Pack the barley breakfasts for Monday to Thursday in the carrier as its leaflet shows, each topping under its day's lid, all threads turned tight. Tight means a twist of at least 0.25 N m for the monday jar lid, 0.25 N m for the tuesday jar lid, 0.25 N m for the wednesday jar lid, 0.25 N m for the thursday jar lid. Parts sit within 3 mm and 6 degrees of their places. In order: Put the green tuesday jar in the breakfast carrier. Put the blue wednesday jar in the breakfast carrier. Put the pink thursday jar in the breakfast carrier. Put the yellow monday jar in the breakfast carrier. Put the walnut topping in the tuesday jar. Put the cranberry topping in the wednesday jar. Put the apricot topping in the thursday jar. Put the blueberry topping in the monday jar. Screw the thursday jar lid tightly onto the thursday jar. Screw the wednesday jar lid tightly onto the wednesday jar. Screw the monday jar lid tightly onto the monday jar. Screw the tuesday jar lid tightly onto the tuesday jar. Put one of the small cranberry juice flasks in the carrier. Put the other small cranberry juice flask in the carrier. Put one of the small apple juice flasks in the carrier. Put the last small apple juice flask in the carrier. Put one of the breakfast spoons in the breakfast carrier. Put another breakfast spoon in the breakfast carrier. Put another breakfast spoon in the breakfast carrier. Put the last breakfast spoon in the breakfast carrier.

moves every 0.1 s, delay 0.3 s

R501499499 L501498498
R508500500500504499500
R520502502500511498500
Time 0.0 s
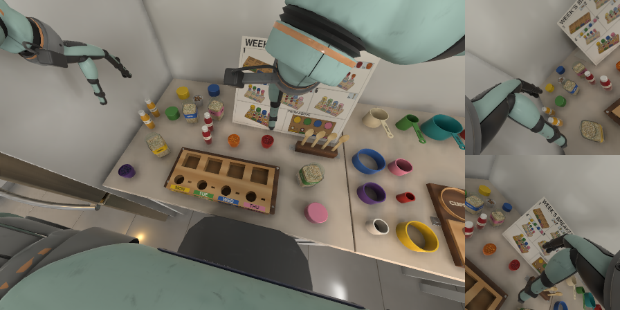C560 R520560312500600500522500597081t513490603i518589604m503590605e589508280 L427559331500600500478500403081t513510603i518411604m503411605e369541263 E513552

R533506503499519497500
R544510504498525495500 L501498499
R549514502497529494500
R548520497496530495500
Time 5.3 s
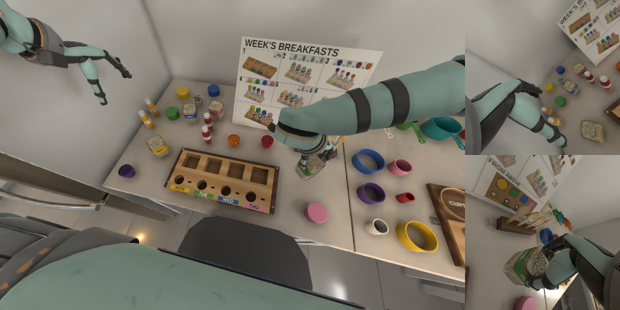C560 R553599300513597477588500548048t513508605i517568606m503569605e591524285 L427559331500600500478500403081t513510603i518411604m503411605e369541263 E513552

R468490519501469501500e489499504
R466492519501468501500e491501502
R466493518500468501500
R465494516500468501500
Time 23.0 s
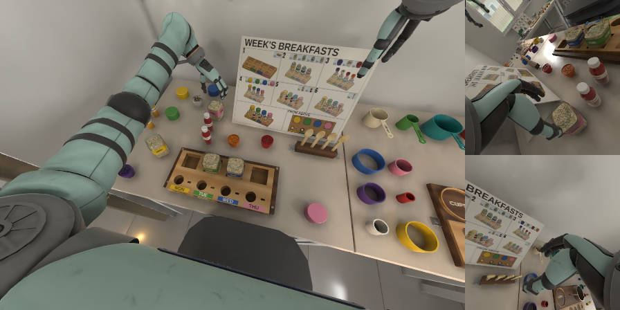C560 R565544323500600500575500566063t512501605i518577606m503577605e604495257 L479599371500600500410500543063t513499605i518423605m504423605e435567317 E513552

L499504498
L499511498500501500500m500498500
L499518498i500499500
L499523498
L500522498
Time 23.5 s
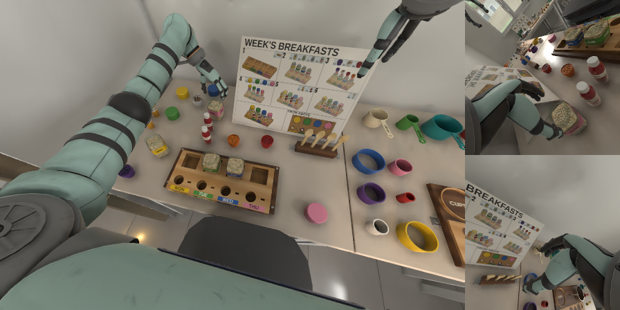C560 R565544323500600500575500566063t512501605i518577606m503577605e604495257 L479600371500600500410500544066t513500605i518421605m504421605e435567317 E513552

L500519498
L500513498
L500507498
L500502498
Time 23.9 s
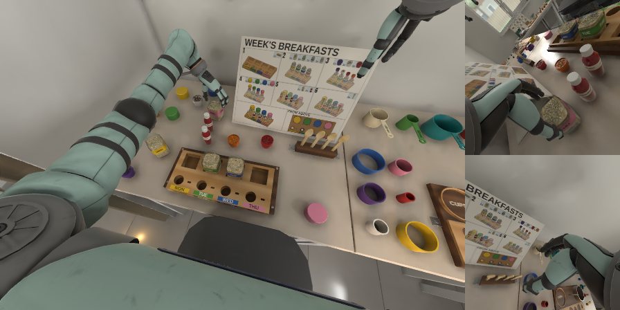C560 R565544323500600500575500566063t512501605i518577606m503577605e604495257 L478610371500600500411500545068t513501605i518420605m504421605e437571316 E513552

hold
hold
Lt500494500i500505500m500505500
Lt500489500i500511500m500511500
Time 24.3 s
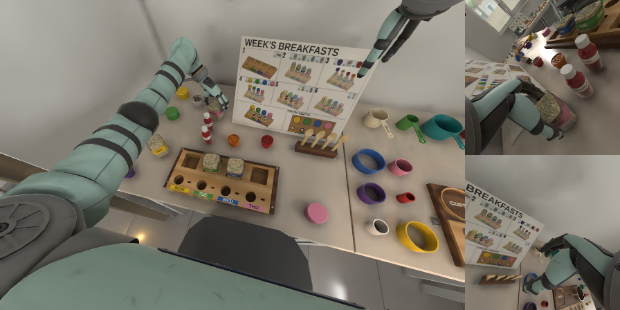C560 R565544323500600500575500566063t512501605i518577606m503577605e604495257 L478615371500600500411500545068t513501605i518420605m504421605e438572315 E513552

Lt500488500i500511500m500512500
Lt500489500i500511500m500512500
Lt499500500i500499500m500500499
Lt500487499i500507499m500503499
Lt501473496i500515498m500507498
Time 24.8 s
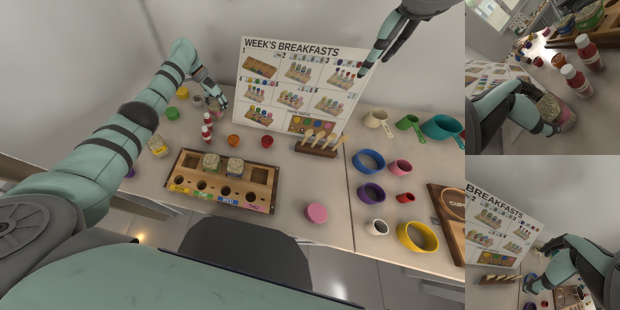C560 R565544323500600500575500566063t512501605i518577606m503577605e604495257 L478615371500600500411500545051t513493605i518429606m504429606e438572315 E513552

Lt503465491i500521496m500511497
L500491498t503466492m500512498
L501478497500499500500t503465490i499523495m500514497
L504464494500498500500
L509453487500497500500
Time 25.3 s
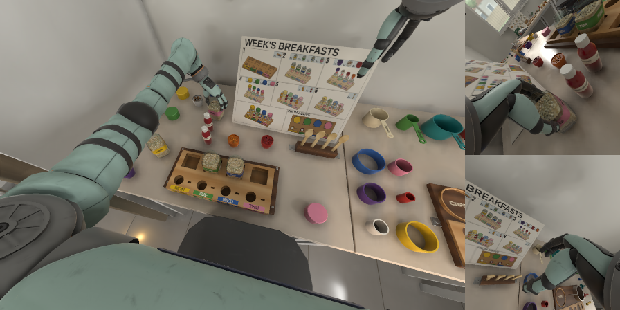C560 R565544323500600500575500566063t512501605i518577606m503577605e604495257 L478615371500600500411500545048t513491605i518430605m504430605e438572315 E513552

L517453478500497500500
L525462468500497500500
L530473462499497499500
L533483458499496499500
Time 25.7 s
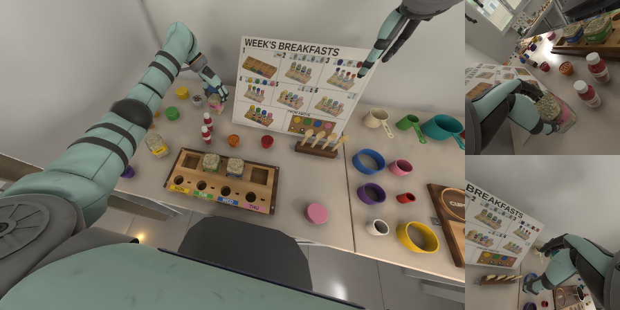C560 R565544322500600499575501566063t512501605i518577606m503577605e604495257 L481601369500600500409500542048t513491605i517430605m503430605e433570315 E513552

L535491457499496500500
L536497455499497500500e508516495
L535499454499497499500e511518494
L533501454499496499500
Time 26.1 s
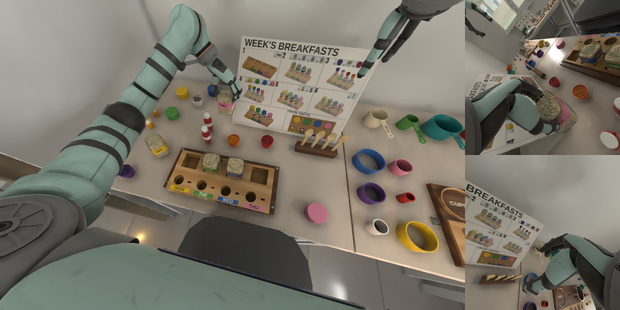C560 R565544323500600500575501566063t512501605i518577606m503577605e604495257 L493589354499600501407499537048t513491604i517431605m503430605e429572314 E513552

L531503453499496499500
L528507451499497499500
L523510450499497499500e510520490
L515515449500497499500e506523486
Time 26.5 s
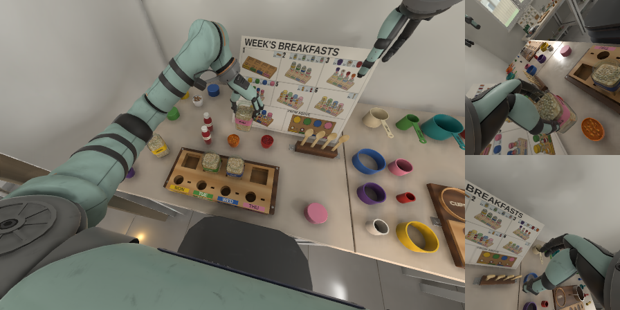C560 R565544323500600500575501566063t512501605i518577606m503577605e603495257 L508590334499600501405499532048t513491604i517431605m503430605e432579312 E513552

L508516453500497500500e501522485
L502516460499497500500e499520486
L499513470
L499509479499499500500
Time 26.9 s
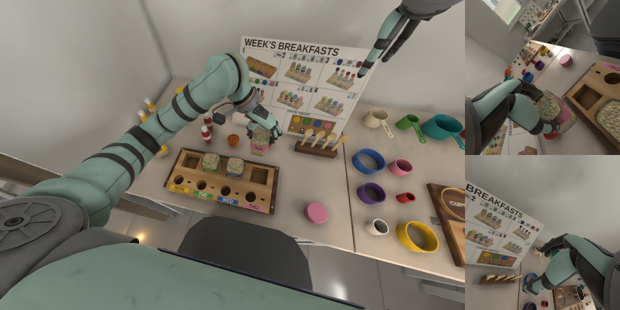C560 R565544323500600500575501566063t512501605i518577606m503577605e603495257 L518594315500600500404500527048t513491604i517431605m503430605e435587307 E513552

L499505487500499500500
L499503493
L500501496
Lt501466491
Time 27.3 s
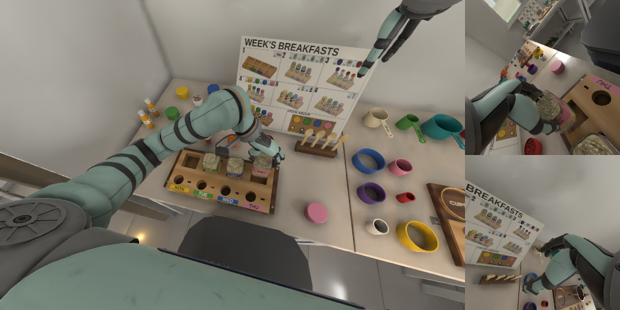C560 R565544323500600500575501566063t512501605i518577606m503577605e603495258 L519601300500600500403500524048t513491604i517431605m503430605e434594302 E513552

hold
hold
hold
hold
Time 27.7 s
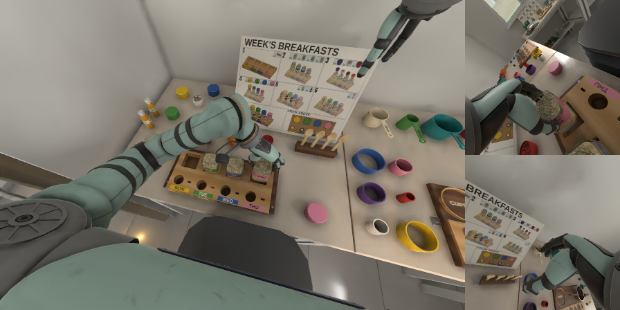C560 R565544323500600500575501566063t512501605i518577606m503577605e603495257 L519604297500600500403500523048t513491605i517431605m503430605e434596301 E513552

L498498500
hold
hold
hold
L498501499499500499500
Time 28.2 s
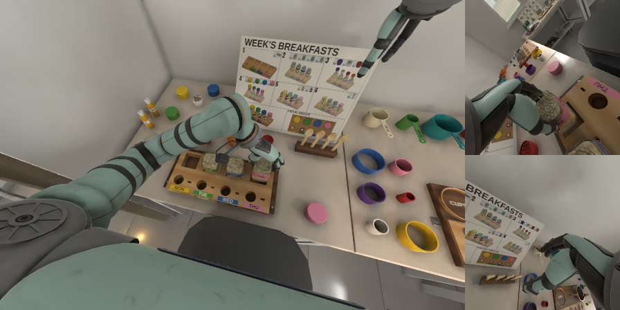C560 R565544323500600500575501566063t512501605i518577606m503577605e603495257 L519604297500600500403500523048t512491604i517431605m503430605e434596301 E513552

L497504499
L498505499
L499505499
L500507499
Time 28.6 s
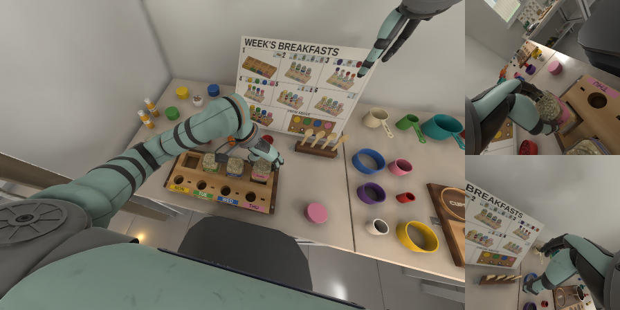C560 R565544323500600500575501566063t512501605i518577606m503577605e603495257 L518604297500600499403500523048t512491604i517431605m503430605e433596300 E513552

L500508499
L499508499
L499508499e500508491
L499506499
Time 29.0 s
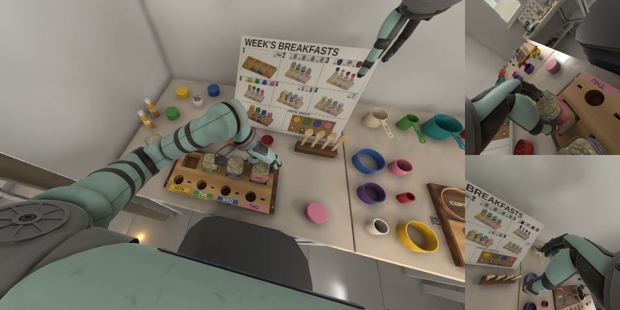C560 R565544323500600500575500566063t512501605i518577606m503577605e603495257 L518608297500600499403501523048t512491604i517431605m503430605e432599298 E513552

L499503499
Lt504466491
L499499499
hold
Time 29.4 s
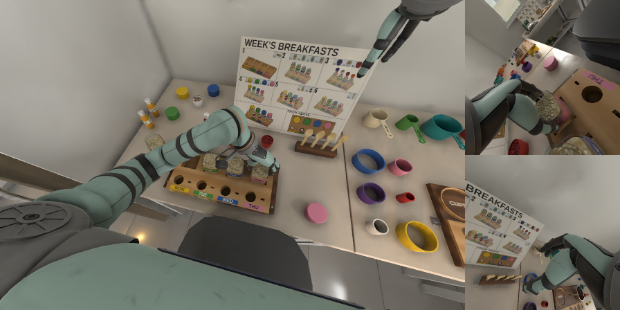C560 R565544323500600500575501566063t512501605i518577606m503577605e603495258 L518612298500600499403501523048t512491604i517431605m503430605e432602295 E513552

hold
L499500499t502482498i500512499m500507499
Lt499500500i500501500m500501500
Lt500501500i500499500m500499500
Lt500501500i500498500m500498500
Lt500501500i500498500m500498500
Lt500502500i500498500m500498500
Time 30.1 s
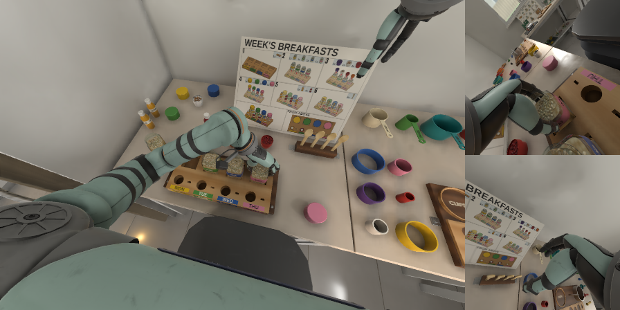C560 R565544323500600500575501566063t512501605i518577606m503577605e603495258 L518613298500600499403501523049t512492605i517430605m503429605e432602295 E513552

Lt501508499i500492500m500492500
Lt501506500i500493500
Lt501504500i500496500m500496500
Lt501500500i500501500m500501500
